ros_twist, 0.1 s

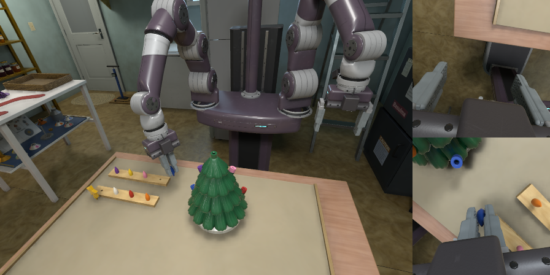R 449 -178 952, 8 21 -97, 82 -56 -6, 13. L 270 292 1055, 0 -1 -100, 0 -100 1, 94. Base. Camera 880 110 1404, -78 -29 -56, -30 95 -7

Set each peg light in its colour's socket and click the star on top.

right_twist: {linear: {x: 0.030, y: 0.106, z: 0.072}, angular: {x: 0.31, y: -0.25, z: 0.55}}
right_gripper: {position: 0.000}
left_twist: {linear: {x: 0.000, y: 0.000, z: 0.000}, angular: {x: 0.00, y: 0.00, z: 0.00}}
left_gripper: {position: 0.094}
cmd_vel: {linear: {x: 0.000, y: 0.000}, angular: {z: 0.00}}
